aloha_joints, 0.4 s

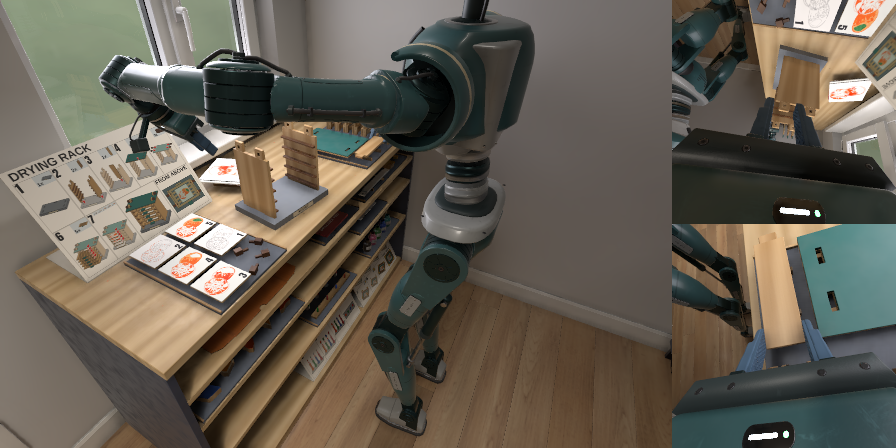R joints 37 68 -63 63 130 -75 64, 396 -422 45, 1 70 -71, 100 0 1, 49. L joints 119 63 -125 78 -40 84 89, 475 342 308, -8 -57 -82, 99 -14 0, 28. Torso joints 481. Base. Camera -155 846 654, 41 -69 -60, -87 -50 -2
[2.075, 1.092, -2.176, 1.359, -0.703, 1.463, 1.555, 0.26, 0.652, 1.192, -1.098, 1.105, 2.269, -1.312, 1.115, 0.44, 0.481, 0.000, 0.000, 0.000]

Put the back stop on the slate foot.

[2.075, 1.092, -2.176, 1.359, -0.703, 1.464, 1.555, 0.26, 0.660, 1.331, -1.053, 1.490, 2.241, -1.164, 1.252, 0.35, 0.481, 0.000, 0.000, 0.000]
